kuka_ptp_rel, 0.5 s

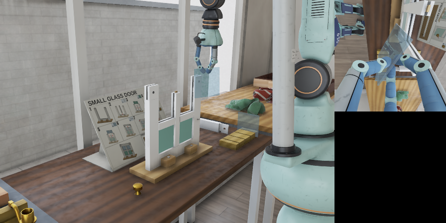R joints -23 -10 122 -7 59 37, 311 113 366, 7 -3 -100, 98 -20 7, 6, tips 0 -6 145, 11 8 147, -11 8 147. Torso joints 286. Base. Camera -501 882 525, 78 -56 -28, -58 -81 1

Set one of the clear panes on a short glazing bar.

PTP_REL {A1 -11.61, A2 7.65, A3 -16.24, A4 -0.34, A5 7.93, A6 -7.73}
